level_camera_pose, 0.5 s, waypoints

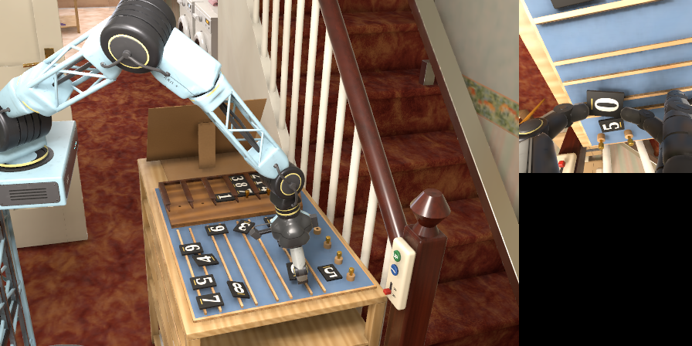R 129 887 1188, 21 97 7, -10 -5 99, 49, tips 0 -38 161, 30 109 169, 0 34 160, -30 108 169. Camera 936, 1 46 89, 100 -3 0
R532722547521597507490495599049t500500500i500500500m500500500r500500500

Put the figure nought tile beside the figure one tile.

R517719572517599501533493594034t500506497i500500501m500492498r500487507
